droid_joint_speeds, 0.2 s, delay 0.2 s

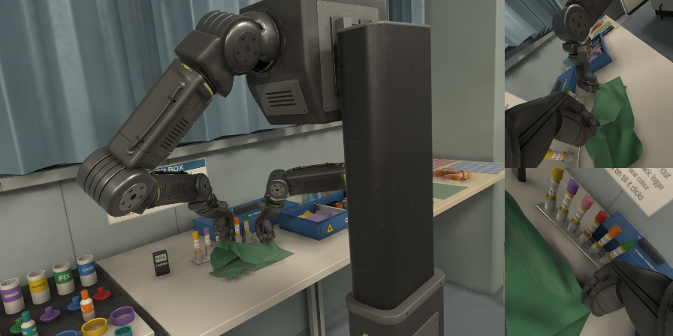R joints -5 14 -35 98 -7 -66 40, 364 -88 26, -21 0 -98, 98 0 -21, 0, tips 15 37 101, 17 50 105, 3 49 104, -11 46 102, -23 47 92. L joints 20 46 -66 111 44 -39 -11, 342 80 99, 1 -3 -100, -38 92 -4, 0, tips 12 -37 102, 17 -48 105, 3 -46 104, -11 -43 102, -23 -44 92. Torso joints 912. Base. Camera -464 632 473, 76 -63 -19, -65 -75 -10

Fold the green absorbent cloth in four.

[0.00, 0.00, 0.00, 0.00, 0.00, 0.00, 0.00, 1.00, 0.000, 0.000, 0.000, 0.000, 0.000, 0.000, 0.000, 0.000, 0.000, 0.000, 0.000, 0.000, 0.000, 0.000, 0.000, 0.17, -0.08, -0.02, -0.20, 0.26, -0.01, -0.19, 0.99, 0.000, 0.000, 0.000, 0.000, 0.000, 0.000, 0.000, 0.000, 0.000, 0.000, 0.000, 0.000, 0.000, 0.000, 0.000, 0.000, 0.000, 0.000, 0.00]
